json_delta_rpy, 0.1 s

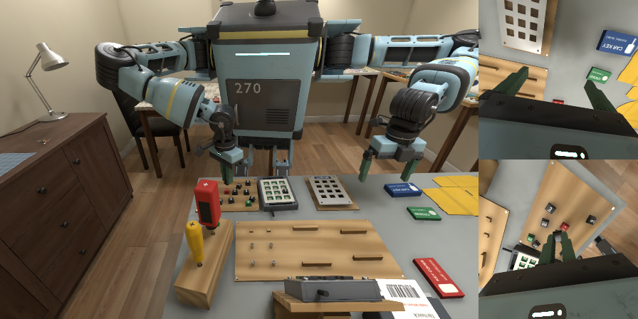R 343 -87 73, 0 1 -100, -60 -80 -1, 13. L 345 370 127, 1 0 -100, -17 99 -1, 110. Base. Camera 901 61 510, -83 -16 -53, -17 98 -3

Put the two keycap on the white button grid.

{"right": {"position": {"x": 1.1, "y": 23.2, "z": 0.3}, "rotation": {"roll": -0.1, "pitch": -0.1, "yaw": -5.3}, "grip": 0.09}}
